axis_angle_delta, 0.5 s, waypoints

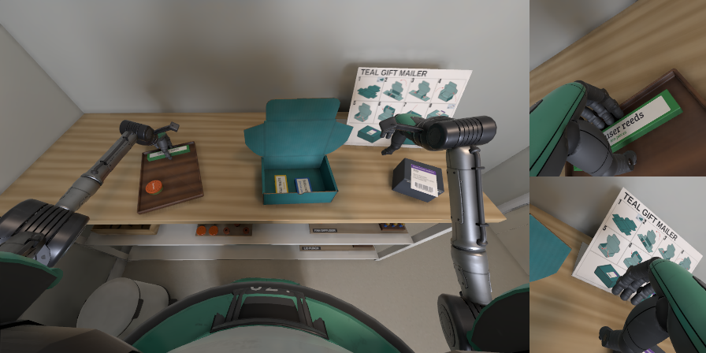R 508 -338 199, 26 -5 -97, 94 -21 26, 45, tips 15 17 124, 21 77 126, 5 77 125, -13 77 121, -28 79 109. L 616 433 22, 0 -1 -100, -93 -37 0, 45, tips 15 -16 124, 21 -77 125, 4 -75 124, -13 -77 122, -27 -80 109. Base. Head 2 50. Camera 100 2 561, 60 3 -80, 4 -100 0

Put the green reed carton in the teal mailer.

right position: 0.1 0.1 0.0; rotation: -0.44 0.90 0.03 0.1; gripper: 4.5; thumb: 0.0 0.1 0.0; index: 0.1 -0.1 0.0; middle: -0.1 0.1 0.0; ring: 0.0 0.0 0.0; little: 0.0 0.0 0.0
left position: -0.4 -0.2 -0.6; rotation: -0.35 0.92 -0.17 0.5; gripper: 3.9; thumb: 0.0 -0.5 0.0; index: 0.0 0.4 0.0; middle: 0.0 0.2 0.1; ring: 0.0 0.7 0.0; little: 0.0 0.8 0.0
base: 0.0 -0.1 0.0
